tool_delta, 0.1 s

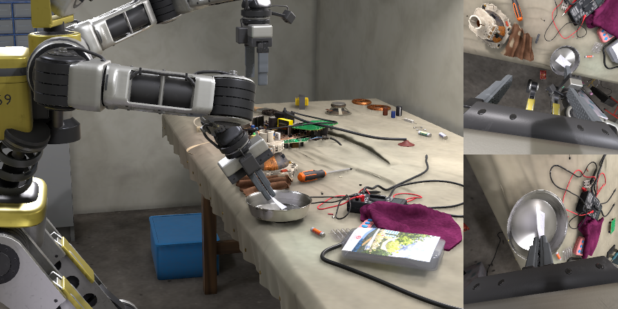R 78 512 1647, 53 84 12, 82 -54 18, 2. L 55 270 1778, 0 100 0, 21 0 -98, 110. Camera 1296, 0 25 97, 100 1 0

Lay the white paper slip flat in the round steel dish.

R500486509500500500499 L500500500
